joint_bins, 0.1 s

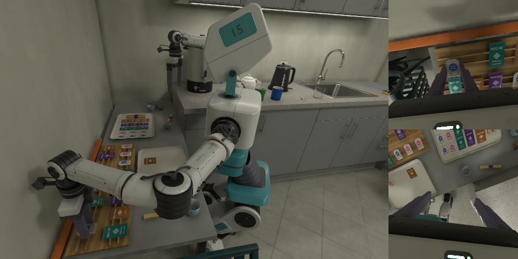R joints 152 29 -123 88 -39 97 -134, 404 -175 331, 0 0 -100, 0 -100 0, 128. L joints 118 82 -118 86 -86 89 -147, 409 552 54, 0 0 -100, 51 -86 0, 38. Torso joints 231. Base. Camera -18 832 650, 25 -84 -48, -95 -31 5

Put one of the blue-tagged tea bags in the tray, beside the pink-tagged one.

128 128 128 128 128 128 128 255 128 133 131 146 126 130 141 71 128 128 128 128
